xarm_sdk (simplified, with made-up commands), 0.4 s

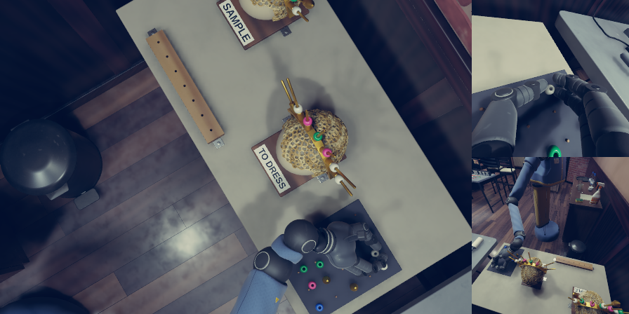R 469 -1087 26, -19 -76 -62, -95 -1 30, 9, tips 0 -17 175, 15 13 177, -15 17 178. Base. Camera 574 -757 1520, 9 1 -100, -2 -100 -1
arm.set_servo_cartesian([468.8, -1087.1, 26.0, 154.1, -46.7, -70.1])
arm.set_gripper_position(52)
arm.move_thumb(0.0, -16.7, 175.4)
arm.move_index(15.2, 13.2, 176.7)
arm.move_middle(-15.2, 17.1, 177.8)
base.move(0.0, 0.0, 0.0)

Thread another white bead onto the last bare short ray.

arm.set_servo_cartesian([474.5, -1067.0, 78.0, 151.2, -47.5, -65.7])
arm.set_gripper_position(0)
arm.move_thumb(0.0, -8.0, 172.5)
arm.move_index(15.2, 7.9, 175.1)
arm.move_middle(-15.2, 6.1, 174.0)
